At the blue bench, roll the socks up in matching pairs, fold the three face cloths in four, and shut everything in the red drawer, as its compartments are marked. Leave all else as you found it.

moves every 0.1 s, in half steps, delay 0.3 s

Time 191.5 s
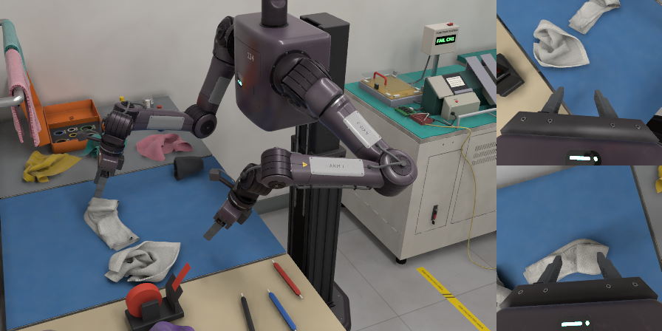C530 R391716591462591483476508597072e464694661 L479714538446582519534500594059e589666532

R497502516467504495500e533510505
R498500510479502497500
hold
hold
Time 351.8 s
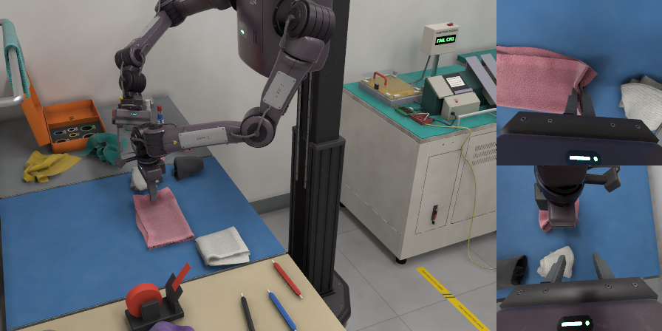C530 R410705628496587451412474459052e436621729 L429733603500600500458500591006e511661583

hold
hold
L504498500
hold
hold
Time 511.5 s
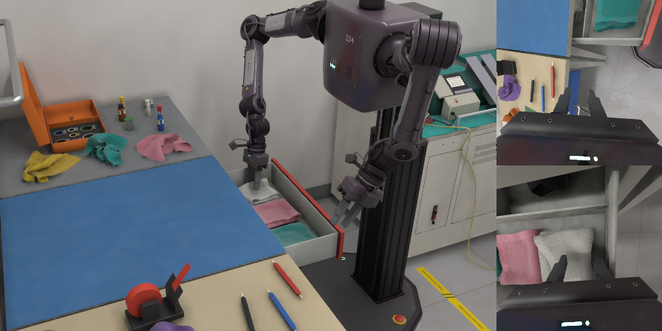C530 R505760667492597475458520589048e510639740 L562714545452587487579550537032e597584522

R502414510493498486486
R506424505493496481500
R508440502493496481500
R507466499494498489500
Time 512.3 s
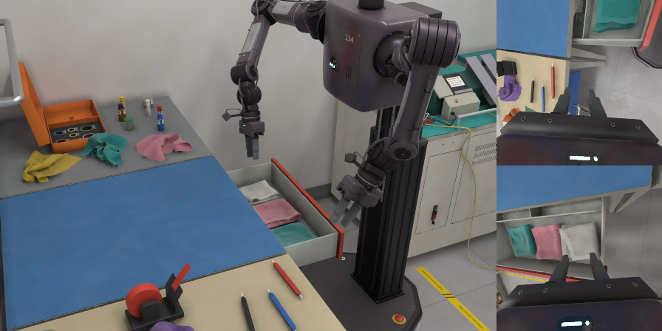C530 R506734670507595469460531586040e519626751 L562714546452587487579550537032e597584522

R517524492510498502500
R530546488518498504483e451530455
R538560480522498504500e438542438
R541566477524500505479
R541568484524500505500
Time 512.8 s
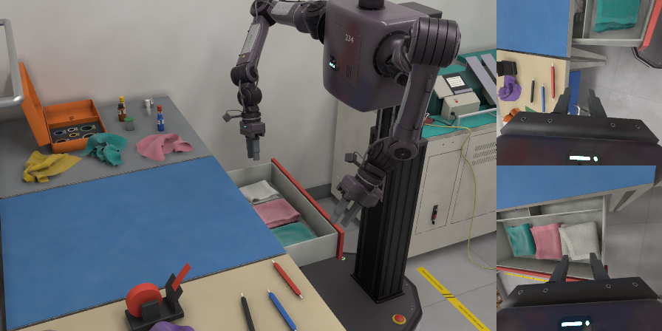C530 R508738669506596474459526587040e513630747 L562714546452586486579550537032e597584522

R530562488520498505500
R520554494512498503500
R512546497
R507542499
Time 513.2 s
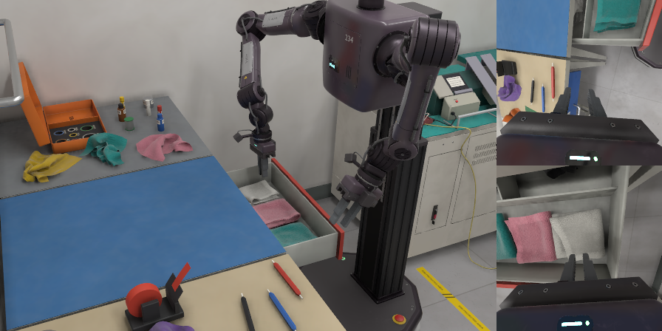C530 R516753665503600491458509590014e503642731 L562714545452587487579550537032e597584522

R506538501500500500500e495518478
R504530500
R501518498
R501508498
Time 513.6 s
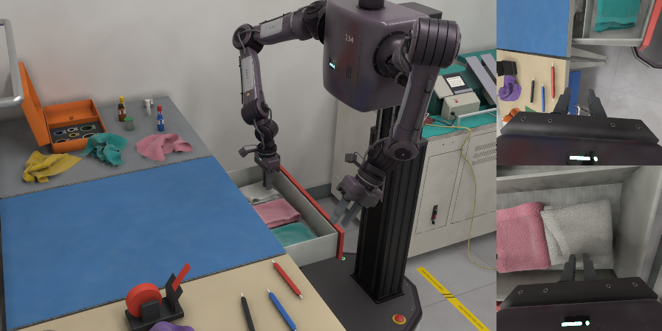C530 R518763664502600495458505590014e502648726 L562714546452587487579550537032e597584522

R503504495
R502502490
R501502487
R502502486
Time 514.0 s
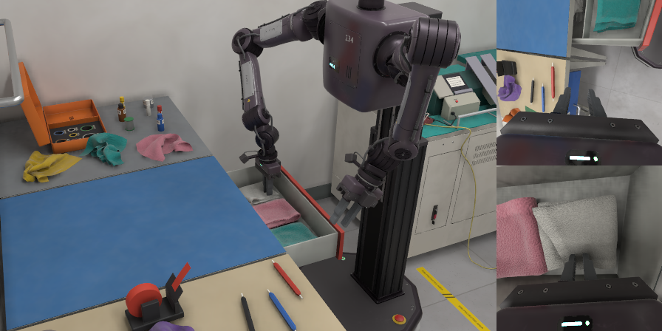C530 R519767663502600495458505590014e501649724 L562714546452587487579550537032e597584522

R502502486
R502502486
R502502486
R502502490
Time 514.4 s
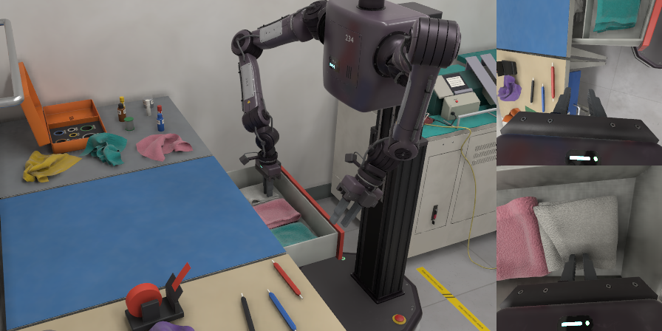C530 R519767660502600495458505590014e501651722 L562714545452587487579550537032e597584522

R503500495
R502488496
R500472500
R500456504
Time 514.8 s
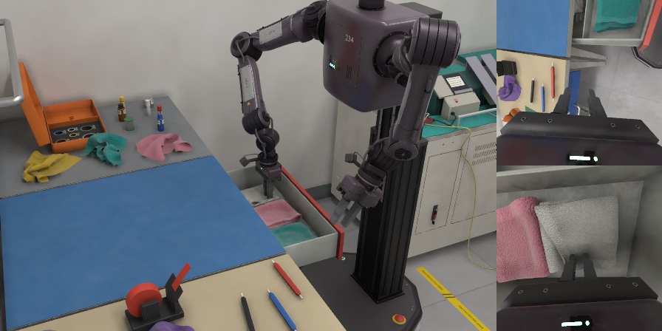C530 R519767658502600495458505590014e500652720 L562714545452587487579550537032e597584522

R499442506498500499496
R499432506495502502497e500460533
R500426509489502506495
R503420512486502507500
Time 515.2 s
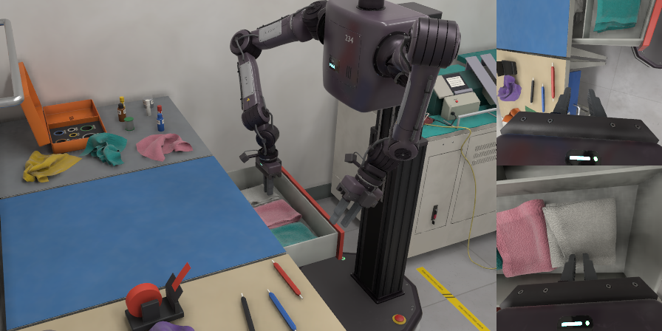C530 R519759658502600495458506590014e500647724 L562714545452587487579550537032e597584522

R505418513486502507497
R504434511486500507500
R503454508486500507500
R501476503
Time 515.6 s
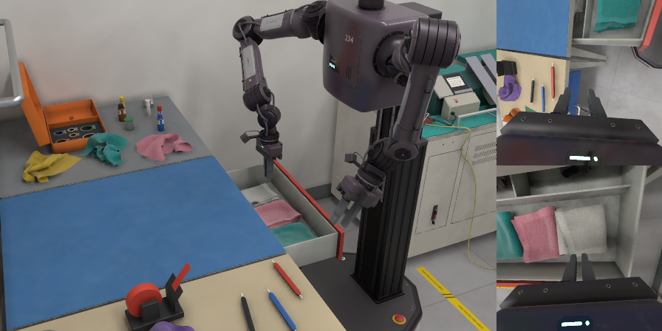C530 R519742660498599486459512590004e505637737 L562714545452587487579550537032e597584522

R500494500497500501500
hold
hold
hold
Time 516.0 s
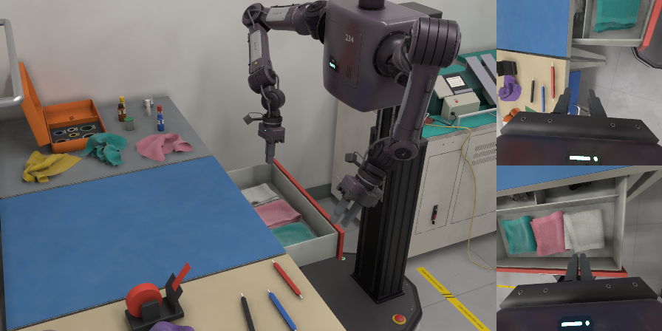C530 R519734661495598479458517589004e510633744 L562714546452586486579550537032e597584522

hold
R503500504
R503500504
hold
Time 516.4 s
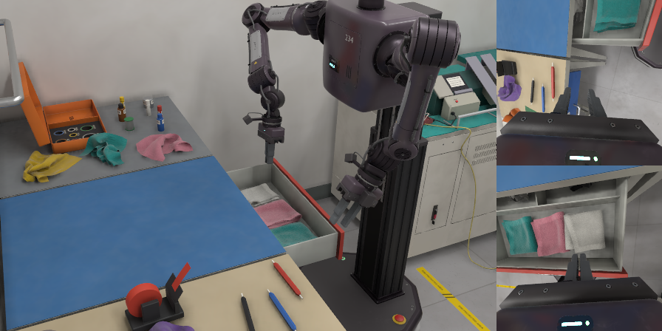C530 R519734661495598479458517589004e510633744 L562714546452587487579550537032e597584522

hold
R533502500493490510500
R564504501488482521495
R571502504488482521500
R565500504492484518500
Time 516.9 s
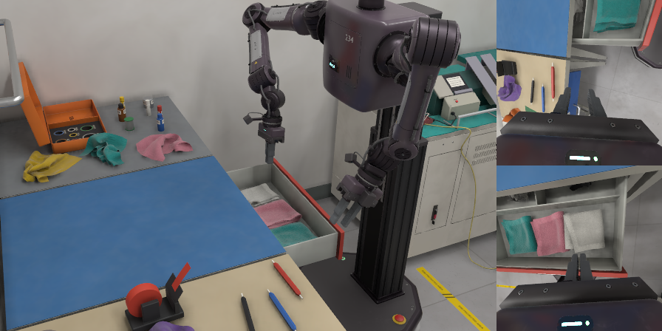C530 R520734661494597478457518589004e512633745 L562714545452587487579550537032e597584522

R559502501492486516500e525524512
R554504497491486515500e521540503
R548506492490484517500e517556492
R544508487492484521500e512574479
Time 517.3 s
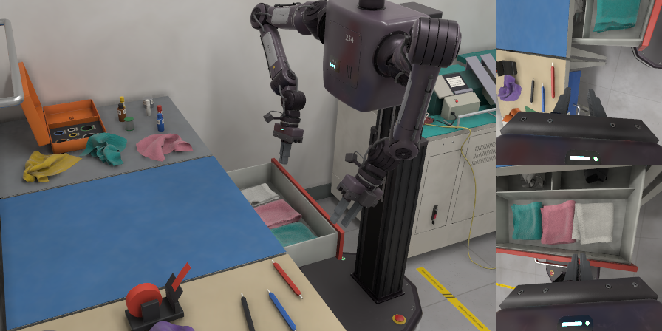C530 R535735661484594469443517581004e519635750 L562714546452586486579550537032e597584522

R535520477495486520500
R524536467501488516500
R520550461505490513500
R519558460503492512500
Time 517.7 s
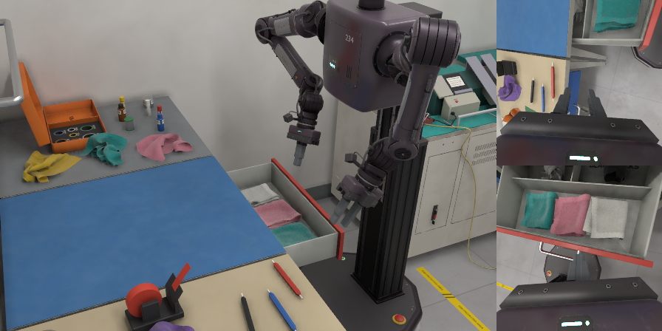C530 R545737659477589462432513572000e522651745 L562714546452587487579550537032e597584522

R514556469503490512500
R509546480503490512500
R502530490e501524474
R494518495501498503500
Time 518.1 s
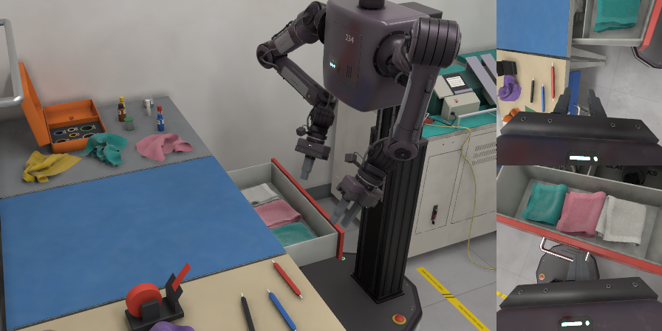C530 R549749650470587461426505567000e524667734 L562714545452587487579550537032e597584522

R485512495
R483508494
R479502492497502501500
R467502487496506505500
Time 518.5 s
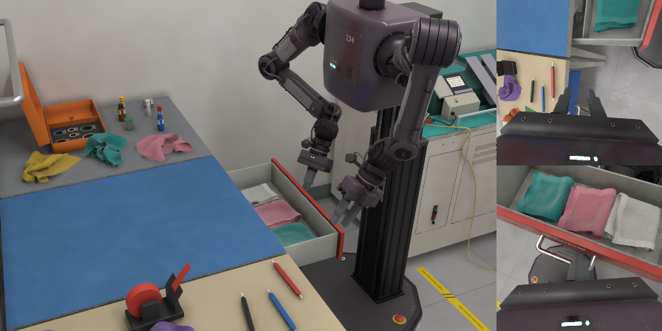C530 R549755648468586462423500564000e524670730 L562714545452587487579550537032e597584522

R450502479495506506500
R441502475492506507500
R437502475492506507500
R437500475492506507500
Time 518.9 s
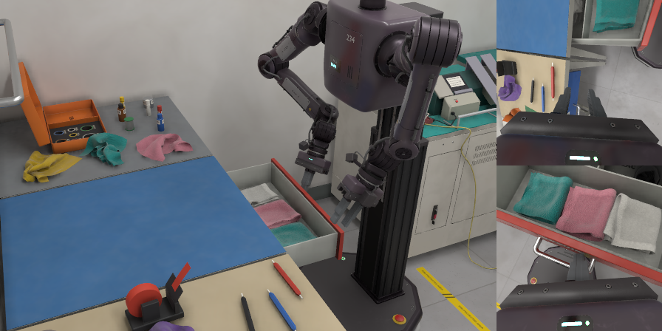C530 R546755647467586461424500565000e523670730 L562714546451586486579550537032e597584522

R435500474492506507500e483492490
R433500473492506507500
R433500473494508508500
R435500474494508508500
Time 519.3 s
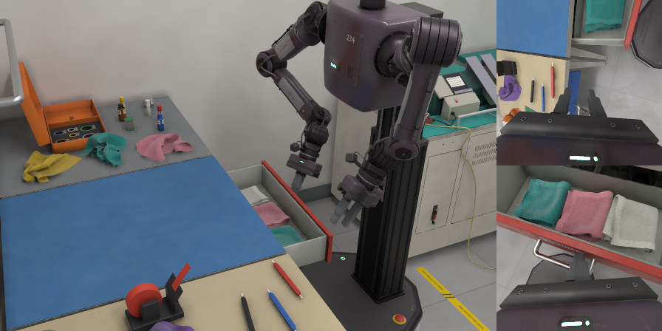C530 R537756642463583459426501568000e521668730 L562714546452586487579550537032e597584522

R435500474492506507500
R432500475492506507500
R429500473493506510500e484498486
R425500471493506510500e483498483
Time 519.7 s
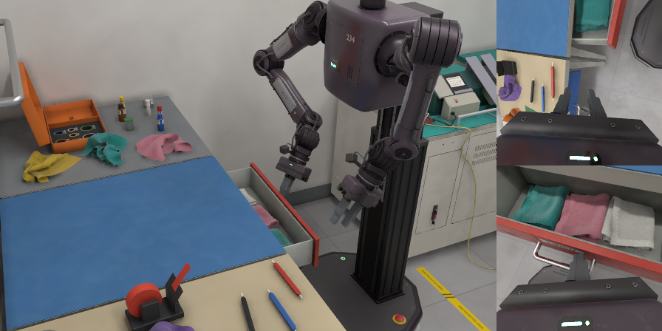C530 R527756638459581458429500570000e519668729 L562714546452586486579550537032e597584522

R423500471494506508500e485498484
R427500472494506508500
R434500476494506508500
R441498479494508508500
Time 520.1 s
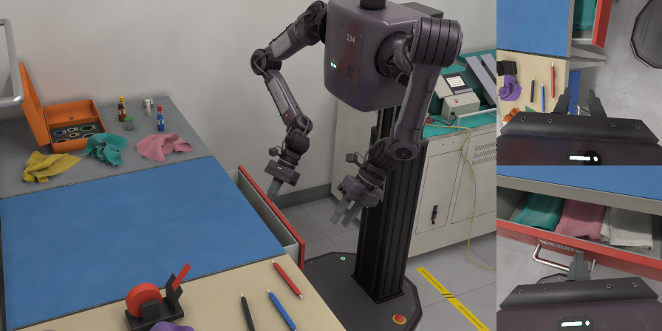C530 R514756632454577456431500573000e516667726 L562714546452586487579550537032e597584522

R450498483494508508500
R461498488492506507500
R472498494
hold
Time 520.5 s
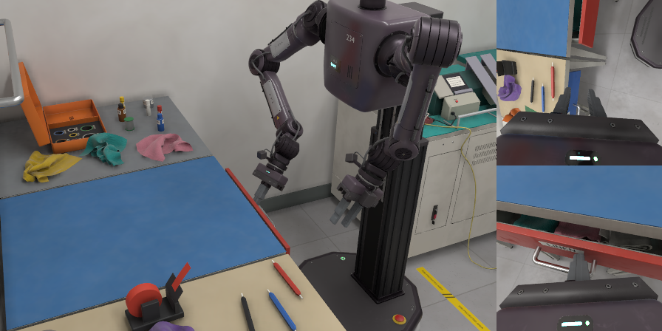C530 R505756628449573455434500575000e515668724 L562714545452586487579550537032e597584522

hold
hold
hold
hold
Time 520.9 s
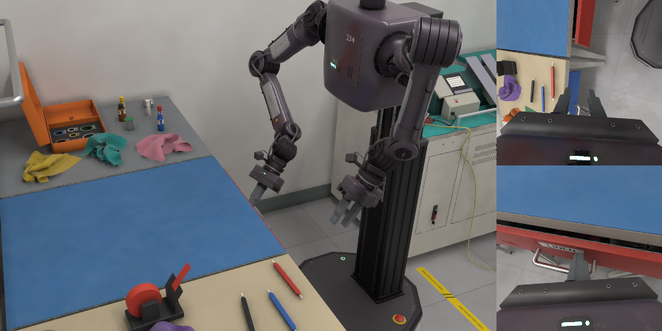C530 R503756627447572454435501576000e515668723 L562714545452586487579550537032e597584522

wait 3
R476498495
R470498493
R465498490
R463498489
R461498488
R460498490
R462498491
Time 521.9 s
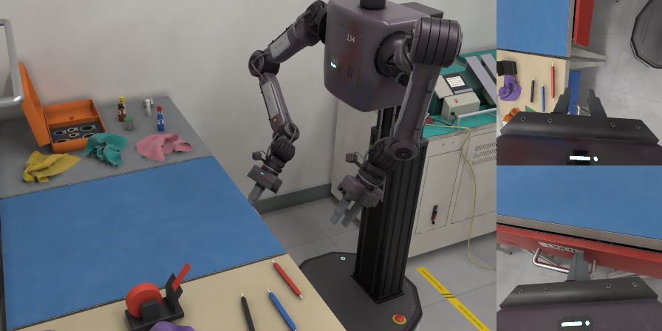C530 R500756626447572454435501576000e515668723 L562714546452586487579550537032e597584522

R465498490e490498489
R468498492e490496489
R467498491
hold
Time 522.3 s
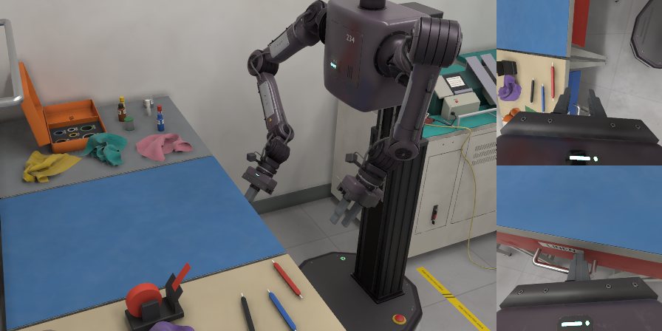C530 R496756624448572454435501576000e514667722 L562714545452586487579550537032e597584522

hold
R478496499
R489494504
R505490513
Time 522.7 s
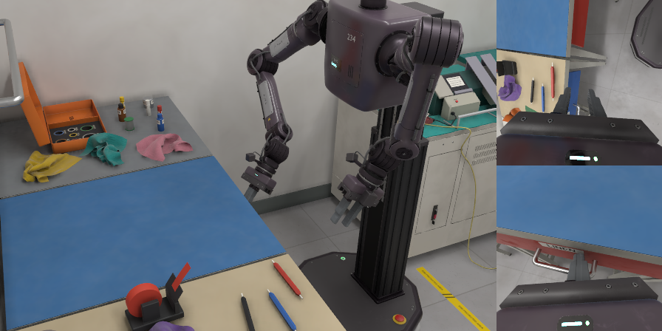C530 R496756624448572454435501576000e513667722 L562714546451586486579550536032e597584522

R521488521
R537488524
R540486528500502500523 L505498504500500500513
R532478539504504495500e501484522
